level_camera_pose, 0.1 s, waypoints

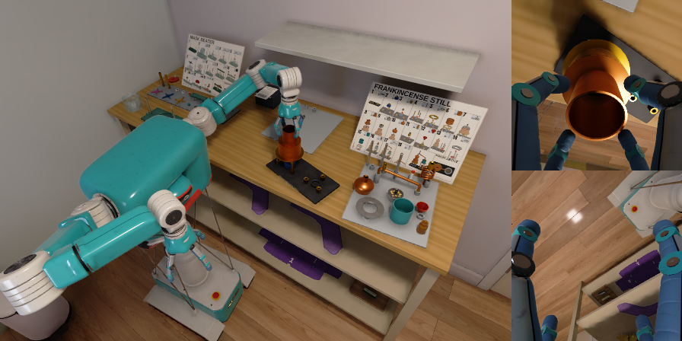R -252 768 458, 0 100 0, 48 0 88, 126, tips 0 -73 123, 72 0 123, 0 72 123, -72 0 123. L 73 735 967, 1 100 1, 90 -1 44, 71, tips 0 42 123, 42 0 123, 0 -42 123, -41 0 123. Base. Camera 1798, -5 70 71, 100 8 0
R437692364500600500548500588126t500500500i500500500m500500500r500500500 L518684492501600501590499544071t500500500i500500500m500500500r500500500 B500500500

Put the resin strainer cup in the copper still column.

L518683492500600500590500545080t500504500i505500500m500495500r495500500 B499500500
